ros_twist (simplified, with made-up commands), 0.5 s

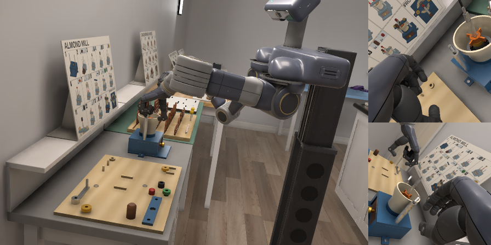R 471 -283 217, 22 48 -85, 31 79 53, 20, tips 15 30 124, 21 64 125, 4 64 125, -12 65 122, -28 67 109. L 478 24 179, 0 0 -100, -95 30 0, 27, tips 16 -17 107, 16 -75 108, 6 -44 75, -10 -40 66, -21 -39 59. Base. Camera 272 1210 549, 7 -95 -29, -99 -11 13

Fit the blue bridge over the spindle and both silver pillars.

right_twist: {linear: {x: 0.000, y: 0.001, z: 0.000}, angular: {x: 0.00, y: 0.00, z: 0.00}}
right_gripper: {position: 0.020}
right_thumb: {thumb_x: 0.000, thumb_y: 0.000, thumb_z: 0.000}
right_index: {index_x: 0.000, index_y: 0.000, index_z: 0.000}
right_middle: {middle_x: 0.000, middle_y: 0.000, middle_z: 0.000}
right_ring: {ring_x: 0.000, ring_y: 0.000, ring_z: 0.000}
right_little: {little_x: 0.000, little_y: 0.000, little_z: 0.000}
left_twist: {linear: {x: -0.055, y: 0.217, z: -0.083}, angular: {x: 0.01, y: 0.01, z: 0.19}}
left_gripper: {position: 0.026}
left_thumb: {thumb_x: 0.000, thumb_y: 0.000, thumb_z: 0.000}
left_index: {index_x: 0.000, index_y: 0.000, index_z: 0.000}
left_middle: {middle_x: 0.000, middle_y: 0.000, middle_z: 0.000}
left_ring: {ring_x: 0.000, ring_y: 0.000, ring_z: 0.000}
left_little: {little_x: 0.000, little_y: 0.000, little_z: 0.000}
cmd_vel: {linear: {x: 0.000, y: 0.000}, angular: {z: 0.000}}
